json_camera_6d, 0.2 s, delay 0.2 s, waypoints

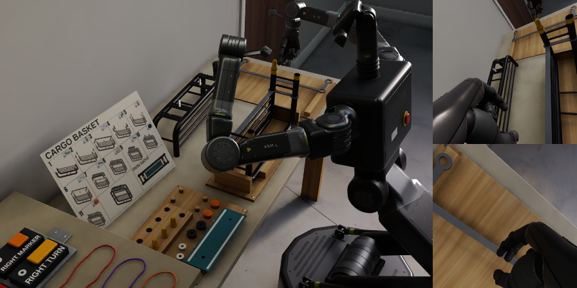R 276 -357 2267, -36 92 -17, 29 29 91, 19, tips 15 30 124, 24 64 126, 6 64 125, -10 41 66, -21 39 59. L 46 -175 1674, -1 80 60, 12 60 -79, 21, tips 15 -22 124, 15 -72 125, 7 -43 74, -10 -40 66, -21 -39 59. Base. Camera 1180, 0 -80 -60
{"right": {"position": [0.276, -0.357, 2.267], "rotation": [-0.886, -0.280, 0.369, 0.289, 0.288, 0.913], "gripper": 0.019, "thumb": [0.015, 0.030, 0.124], "index": [0.024, 0.064, 0.126], "middle": [0.006, 0.064, 0.125], "ring": [-0.010, 0.041, 0.066], "little": [-0.021, 0.039, 0.059]}, "left": {"position": [0.046, -0.175, 1.674], "rotation": [0.993, -0.064, 0.096, 0.115, 0.600, -0.791], "gripper": 0.021, "thumb": [0.015, -0.022, 0.124], "index": [0.015, -0.072, 0.125], "middle": [0.007, -0.043, 0.074], "ring": [-0.010, -0.040, 0.066], "little": [-0.021, -0.039, 0.059]}, "base": [0.000, 0.000, 0.000]}

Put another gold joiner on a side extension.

{"right": {"position": [0.276, -0.357, 2.267], "rotation": [-0.883, -0.281, 0.376, 0.296, 0.289, 0.911], "gripper": 0.019, "thumb": [0.015, 0.030, 0.124], "index": [0.023, 0.065, 0.125], "middle": [0.006, 0.064, 0.125], "ring": [-0.010, 0.041, 0.066], "little": [-0.022, 0.040, 0.059]}, "left": {"position": [-0.006, -0.104, 1.608], "rotation": [0.993, -0.067, 0.100, 0.120, 0.595, -0.795], "gripper": 0.021, "thumb": [0.015, -0.021, 0.124], "index": [0.015, -0.072, 0.125], "middle": [0.006, -0.043, 0.074], "ring": [-0.010, -0.040, 0.066], "little": [-0.021, -0.039, 0.059]}, "base": [0.001, 0.000, 0.001]}
